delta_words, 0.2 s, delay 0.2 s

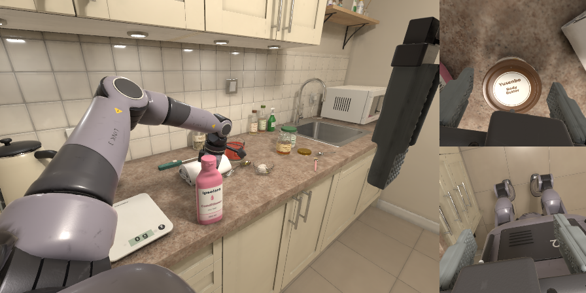R 144 61 76, 0 100 0, 59 0 -81, 94. L -39 364 580, -18 98 3, 16 0 99, 90. Camera 1333, 0 37 93, 100 0 0

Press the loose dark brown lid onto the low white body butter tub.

R right 0 L right 20 up 64 away 1 tipaway 0
